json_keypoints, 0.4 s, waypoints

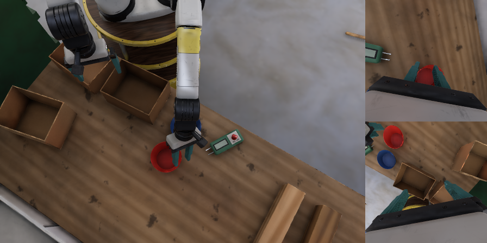R 555 -201 322, 0 0 -100, 0 -100 0, 110. L 845 -7 91, 40 -17 -90, 24 -93 29, 41. Camera 1032 -27 1161, -29 5 -95, 23 97 -2
{"right": {"points": [555.3, -201.4, 441.7, 555.0, -136.3, 321.8, 555.0, -266.3, 321.7]}, "left": {"points": [796.8, 13.6, 198.8, 852.2, -35.7, 99.6, 837.7, 21.0, 82.2]}}

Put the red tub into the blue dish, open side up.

{"right": {"points": [554.7, -201.0, 441.8, 554.5, -136.0, 321.8, 554.4, -266.0, 321.8]}, "left": {"points": [760.5, 30.0, 190.9, 808.8, -26.7, 92.0, 801.8, 31.3, 74.2]}}
